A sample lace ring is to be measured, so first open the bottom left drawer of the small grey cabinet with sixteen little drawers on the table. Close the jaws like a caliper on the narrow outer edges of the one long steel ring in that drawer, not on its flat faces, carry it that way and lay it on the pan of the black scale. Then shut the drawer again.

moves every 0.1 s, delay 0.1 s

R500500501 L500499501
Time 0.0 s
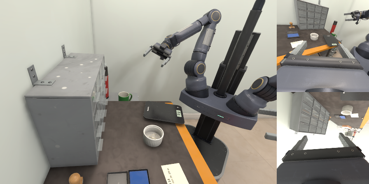C529 R523558445448534422585530456110e618500513 L608571339413521545543487589110e688511367

R498503496504497501500
R494508488511494503495
R489515477519488506500
R486520467526482509491
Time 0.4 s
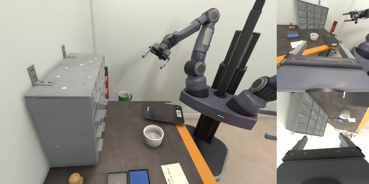C529 R520562439453544423587540471105e611498510 L608571339413521545543487589110e688511367

R484523462528479511500
R484522462526479512496
R485522462525478513500
R486521464523478513500
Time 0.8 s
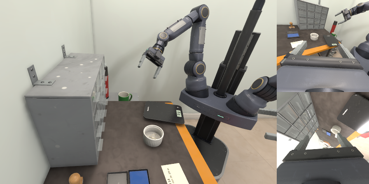C529 R513572422467567433580558519097e588496502 L608571339413521545543487590110e688511367

R486520463521478514497
R486520462520478514500
R487521460519478515496
R486521459519478516500
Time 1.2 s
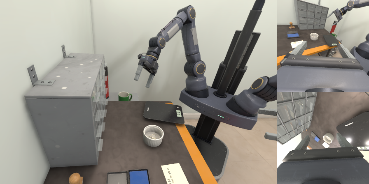C529 R507581404472579446554560560090e566501493 L608571339413521544543487590110e688511368

R485520460518480516496
R485519460517482516500
R485519459516483517497
R484519459515485518500
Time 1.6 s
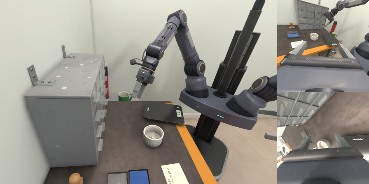C529 R500591385466585459519549585083e552508474 L608571339413521544543487590110e688510368

R483518459515488518496
R482518458515490519500
R481518456516491519496
R480517457515494519500
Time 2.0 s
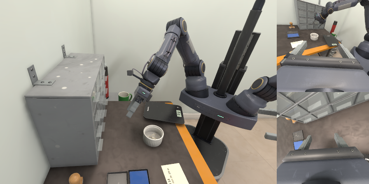C529 R493599366449581471493529595075e550518449 L608571339413521544543487590110e688510368

R478516456514497520497
R477516455514500520500
R479514460513502518500
R483510470510502515500
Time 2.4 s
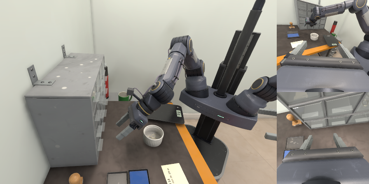C529 R484606346429569486487506599072e555539422 L608571339413521544543487590110e688510368

R489505483505502510500
R495501495
R498500501500501501497
R499499502500500500497
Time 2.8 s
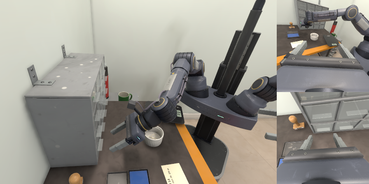C529 R481608342423563491489500599072e557548415 L608571339413521545543487589110e688510368

hold
hold
R500500502
hold
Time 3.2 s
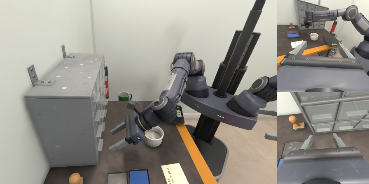C529 R481608342423563491488500599069e557548415 L608571339413521545543487589110e688510368

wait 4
R501498502
hold
hold
R500499502
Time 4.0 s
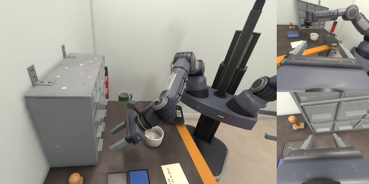C529 R481608342423563491488500599069e557547416 L608571339413521545543487589110e688510368

hold
R499500501
R493505501
R486511500500500499500
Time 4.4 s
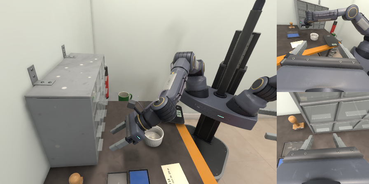C529 R480608342423563491488500599069e557549416 L608571339413521545543487589110e688510368

R481515500
R480515500500501499500
R485511500
R491507500
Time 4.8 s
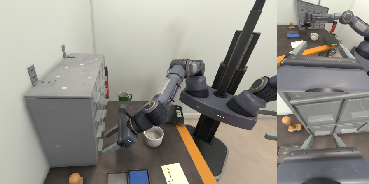C529 R472615341424564492489500599069e554561414 L608571339413521545543487589110e688510368

R496503501
R499501502
hold
R501498501500500500460
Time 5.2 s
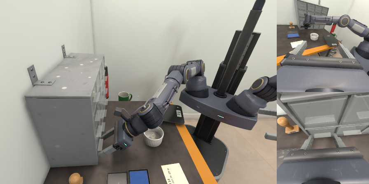C529 R471616341424564492489500599069e553563413 L608571339413521545543487589110e688510368

R500499501500500500460
R500499501500499500460
hold
R501499502
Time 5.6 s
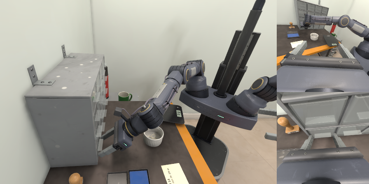C529 R470616341424564491488500599062e553563413 L608571339413521545543487589110e688510368

R501500502500501500460
R502500502500501500490
R508500502500501499490
R516500504500501498490
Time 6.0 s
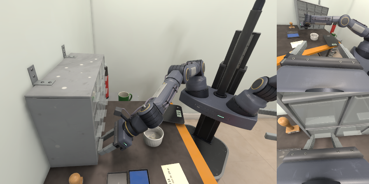C529 R471616341424564491488500599055e553562414 L608571339413521545543487589110e688510368

R528500505500501495500
R537500506501501492500e503473507
R539500506501500491500
R540500506501500490500
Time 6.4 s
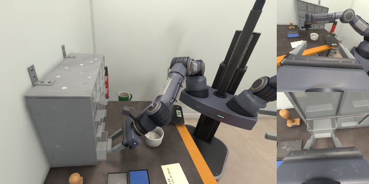C529 R483616343428569492488500599056e555549416 L608571339413521545543487589110e688510368

R539499505501500490500
R538499505501500490500
R529499504
R518499503501500497510
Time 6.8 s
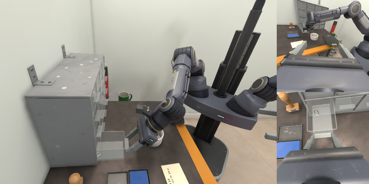C529 R500616344438578492488500599056e558540419 L608571339413521545543487589110e688510368

hold
hold
hold
hold
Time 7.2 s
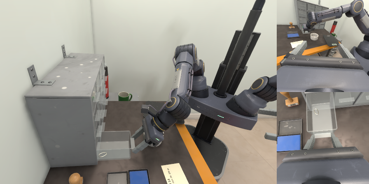C529 R502616345438578493488500599061e558540419 L608571339413521545543487589110e688510368

hold
R500497502
R503487502
R504476501500500500482
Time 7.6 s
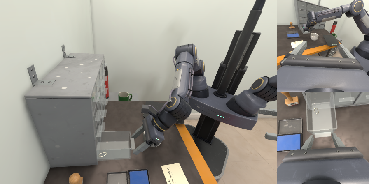C529 R503615345439579493488499599066e559538419 L608571339413521545543487589110e688510368

R495470499500495500500
R482472496500490499464
R471481495500486498500
R468493493500484498460
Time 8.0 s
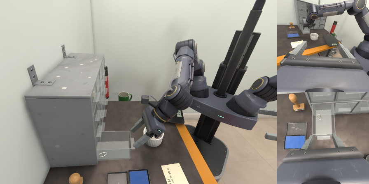C529 R498603343441580487478500598052e555536424 L608571339413521545543487589110e688510368

R467497493501483498467
R469497493501483498470
R472497494500485499500
R479498496500488499500
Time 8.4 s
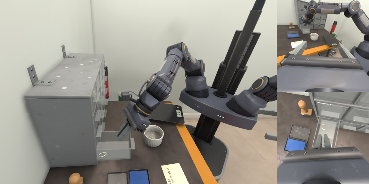C529 R484602340448582474455499589000e547544426 L608571339413521545543487589110e688510368

R489499499
R497499501500498500500
hold
hold
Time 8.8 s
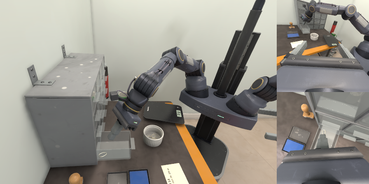C529 R480602339451582471448500585000e545547426 L608571339413521545543487589110e688510368

R492505499499500502500
R485512498498500503500
R485519499
R489521499499500501500
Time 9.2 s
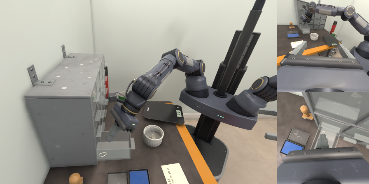C529 R476606338449580469448500585000e545552424 L608571339413521545543487589110e688510368

R492523500
R494523500
R495520501
R497516501
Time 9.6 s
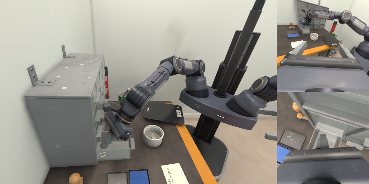C529 R473616337449580469448500585000e544560422 L608571339413521545543487589110e688510368

R498512501
R500507501
R504503503
R509503505500501500500
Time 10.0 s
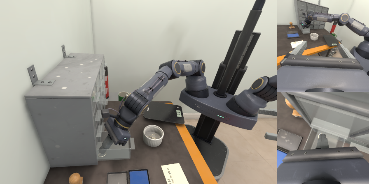C529 R472620337448580469448500585000e543561422 L608571339413521545543487589110e688510368

R513503508501502499500
R517503509501503497500e498485507
R517502510502504496500e499489507
R516503510502504496500e501491503
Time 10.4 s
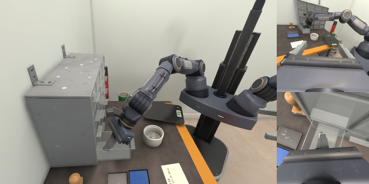C529 R476620340448581471451500587000e543553425 L608571339413521545543487589110e688510368

R514503508502503496500
R512502507502503497500
R508499505502502498500
R504496502501500498524
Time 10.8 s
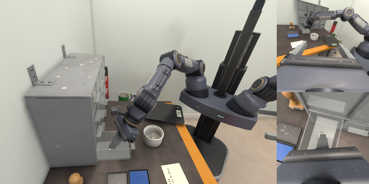C529 R481620343450583475455500589000e544550426 L608571339413521545543487589110e688511368

R500495497502499497500
R498496494502498495500
R499500494502498496500
R498500497
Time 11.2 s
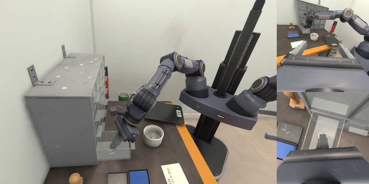C529 R481619341455586476454500589006e544556423 L608571339413521545543487589110e688510368

R500500499500499500500
R500499500
hold
hold
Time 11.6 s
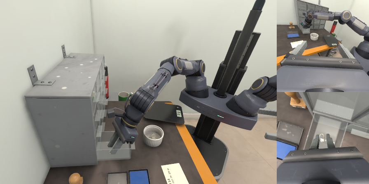C529 R481619340456587477453500588024e545558422 L608571339413521545543487589110e688510368

hold
hold
R498499499498500503500
R497500497497499505500
R498503498
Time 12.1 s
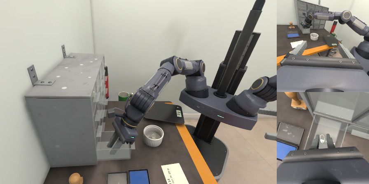C529 R480619339453584474452500588024e544557422 L608571339413521545543487589110e688510368

R500505500
R500504501
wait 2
R501502501500500500497
hold
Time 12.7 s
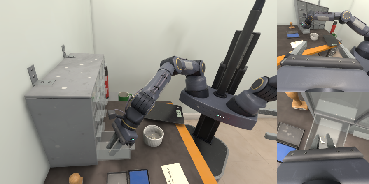C529 R480620339452584474452500588024e544557422 L608571339413521545543487589110e688511368

hold
R500502501500500500497
hold
R501502502500500500497
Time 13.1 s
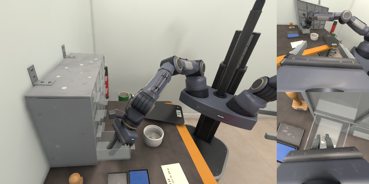C529 R479620339452584474452500588019e544557422 L608571339413521545543487589110e688511368

hold
hold
hold
R501497502
R502491502
